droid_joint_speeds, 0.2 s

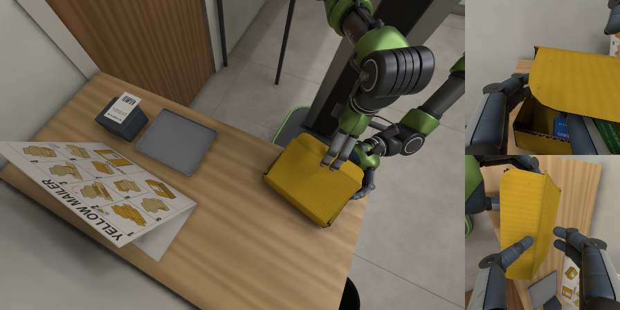R joints -33 7 95 4 -110 28, 494 15 171, 51 5 -86, 85 9 51, 31, tips 0 -23 144, 12 25 147, -12 25 147. L joints -13 -8 58 137 -45 -56, 520 96 94, 100 -3 -7, -3 -100 0, 0, tips 0 -2 143, 12 -17 145, -12 -17 146. Torso joints 813. Base. Camera 789 -57 670, -32 -25 -91, -53 84 -5

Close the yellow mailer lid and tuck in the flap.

[0.02, 0.09, -0.21, 0.07, -0.04, 0.01, 0.73, 0.000, -0.006, 0.003, 0.000, 0.000, 0.000, 0.000, 0.000, 0.000, 0.00, 0.00, 0.00, 0.00, 0.00, 0.00, 1.00, 0.000, 0.000, 0.000, 0.000, 0.000, 0.000, 0.000, 0.000, 0.000, 0.000, 0.000, 0.000, 0.00]
